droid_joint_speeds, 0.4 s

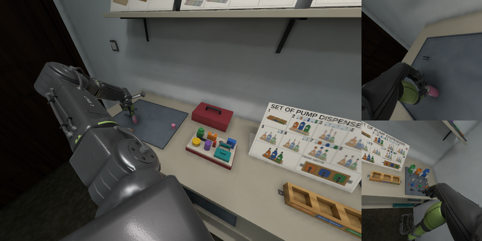R joints 119 72 -58 113 -82 114 -137, 332 -334 464, -1 0 -100, 100 0 -1, 96, tips 15 -12 123, 21 106 124, 4 106 125, -13 107 122, -28 104 102. L joints 44 114 -92 79 74 -31 76, 138 809 87, 1 1 -100, -7 -100 -1, 3, tips 14 -38 124, 23 -57 125, 6 -55 125, -10 -43 56, -22 -42 51. Torso joints 462. Base. Head 58 40. Camera 65 73 590, 41 64 -65, 85 -53 0

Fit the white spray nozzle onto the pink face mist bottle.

[0.00, 0.00, 0.00, 0.00, 0.00, 0.00, 0.00, 0.00, 0.000, 0.000, 0.000, 0.000, 0.000, 0.000, 0.000, 0.000, 0.000, 0.000, 0.000, 0.000, 0.000, 0.000, 0.000, 0.00, 0.00, 0.00, 0.00, 0.00, 0.00, 0.00, 0.97, -0.002, 0.041, 0.015, 0.005, -0.029, 0.010, 0.001, -0.020, 0.008, 0.000, 0.000, 0.000, 0.000, 0.000, 0.000, 0.000, 0.000, 0.000, 0.000, 0.00, 0.00]
